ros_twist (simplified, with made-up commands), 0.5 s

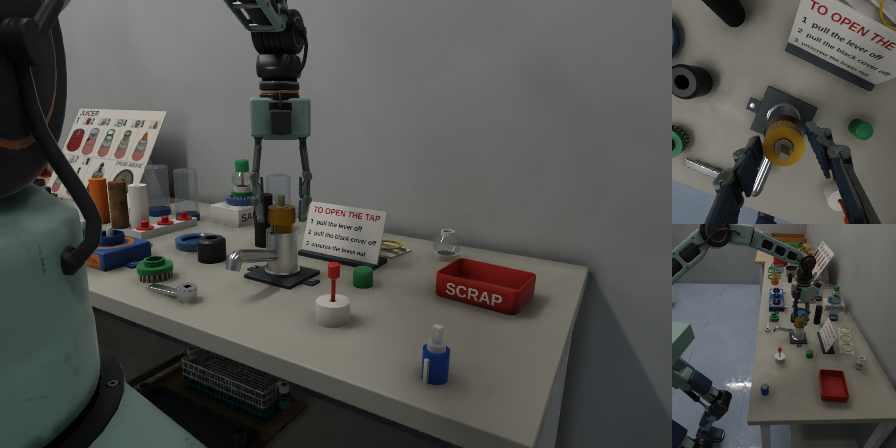R 554 354 122, 1 0 -100, 75 -66 1, 57. Camera 12 -234 299, 73 63 -25, 66 -76 1

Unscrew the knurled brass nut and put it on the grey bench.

twist: {linear: {x: 0.000, y: 0.001, z: 0.000}, angular: {x: 0.00, y: 0.00, z: -0.01}}
gripper: {position: 0.033}
